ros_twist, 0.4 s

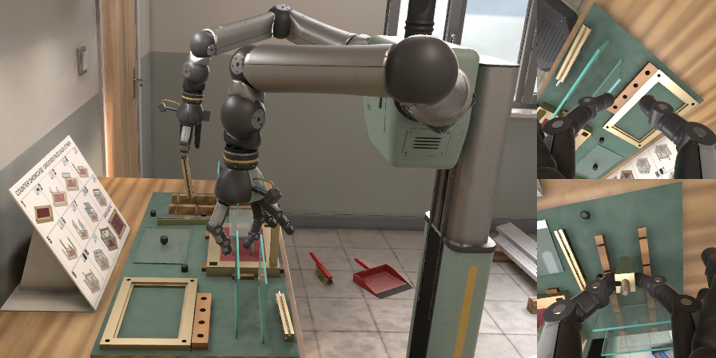R 605 -305 188, 12 0 -99, -9 -100 -1, 13, tips 0 -17 145, 23 81 144, 0 13 147, -23 86 142. L 458 385 218, 0 -1 -100, 82 57 0, 26, tips 0 23 145, 23 -102 129, 0 -21 146, -23 -99 132. Base. Camera 479 1323 656, -7 -95 -32, -100 6 5

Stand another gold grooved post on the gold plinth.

right_twist: {linear: {x: -0.080, y: 0.163, z: 0.050}, angular: {x: 0.14, y: -0.02, z: 0.08}}
right_gripper: {position: 0.000}
right_thumb: {thumb_x: 0.000, thumb_y: 0.013, thumb_z: -0.006}
right_index: {index_x: 0.000, index_y: -0.009, index_z: 0.004}
right_middle: {middle_x: 0.000, middle_y: -0.019, middle_z: -0.014}
right_ring: {ring_x: 0.000, ring_y: -0.004, ring_z: 0.003}
left_twist: {linear: {x: -0.001, y: 0.000, z: 0.001}, angular: {x: 0.00, y: 0.00, z: 0.00}}
left_gripper: {position: 0.026}
left_thumb: {thumb_x: 0.000, thumb_y: 0.000, thumb_z: 0.000}
left_index: {index_x: 0.000, index_y: 0.000, index_z: 0.000}
left_middle: {middle_x: 0.000, middle_y: 0.000, middle_z: 0.000}
left_ring: {ring_x: 0.000, ring_y: 0.000, ring_z: 0.000}
cmd_vel: {linear: {x: 0.000, y: 0.000}, angular: {z: 0.000}}
